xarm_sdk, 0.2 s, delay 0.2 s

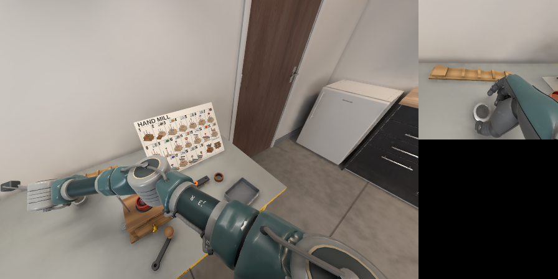R 695 231 58, 22 35 -91, 86 -51 1, 38, tips 15 10 125, 15 83 125, 6 44 74, -10 40 66, -22 39 60. Base. Camera 126 -48 587, 66 -44 -61, -56 -83 0
arm.set_servo_cartesian([694.5, 230.8, 57.6, 179.5, -24.2, 59.4])
arm.set_gripper_position(340)
arm.move_thumb(15.3, 10.0, 124.5)
arm.move_index(15.3, 83.1, 125.4)
arm.move_middle(6.2, 43.6, 74.0)
arm.move_ring(-10.1, 40.1, 66.3)
arm.move_little(-21.6, 38.6, 59.9)
base.move(0.0, 0.0, 0.0)

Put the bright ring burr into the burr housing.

arm.set_servo_cartesian([695.5, 232.1, 28.2, 179.5, -24.1, 59.4])
arm.set_gripper_position(337)
arm.move_thumb(15.3, 10.1, 124.5)
arm.move_index(15.3, 83.6, 125.5)
arm.move_middle(6.2, 43.5, 73.3)
arm.move_ring(-10.2, 40.3, 65.5)
arm.move_little(-21.4, 38.6, 60.0)
